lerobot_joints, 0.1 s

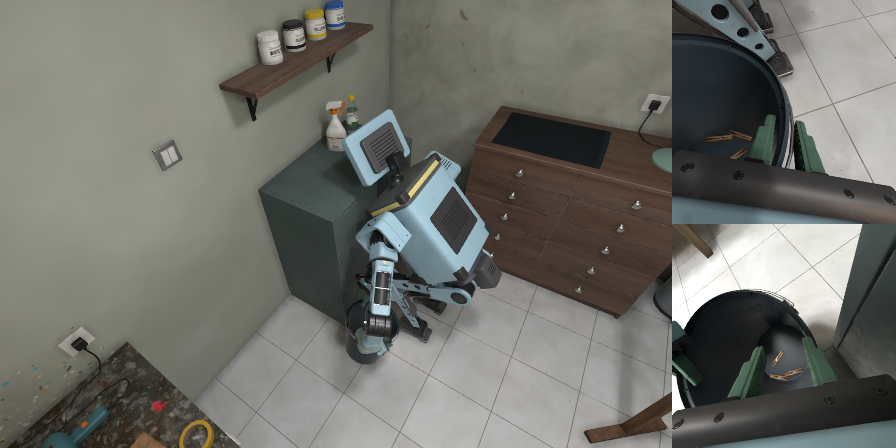R joints 62 -11 -93 74 9 -43 -152, 253 279 333, 10 66 -74, 93 -32 -15, 46. L joints -4 57 -25 86 -75 44 -158, 32 367 253, -26 -61 -75, -86 50 -11, 23. Torso joints 126. Camera -356 1121 1949, 46 -54 -70, -82 -57 -9
{"right_j1.pos": 62.4, "right_j2.pos": -10.8, "right_j3.pos": -93.1, "right_j4.pos": 73.7, "right_j5.pos": 9.5, "right_j6.pos": -42.8, "right_j7.pos": -151.8, "right_grip.pos": 41, "left_j1.pos": -4.3, "left_j2.pos": 56.6, "left_j3.pos": -24.6, "left_j4.pos": 86.4, "left_j5.pos": -75.3, "left_j6.pos": 44.0, "left_j7.pos": -157.6, "left_grip.pos": 21, "t1.pos": 126.0}

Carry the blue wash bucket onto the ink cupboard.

{"right_j1.pos": 62.5, "right_j2.pos": -10.9, "right_j3.pos": -93.1, "right_j4.pos": 73.7, "right_j5.pos": 9.6, "right_j6.pos": -42.9, "right_j7.pos": -151.9, "right_grip.pos": 41, "left_j1.pos": 3.7, "left_j2.pos": 52.8, "left_j3.pos": -28.8, "left_j4.pos": 78.4, "left_j5.pos": -74.6, "left_j6.pos": 55.7, "left_j7.pos": -161.0, "left_grip.pos": 0, "t1.pos": 125.6}
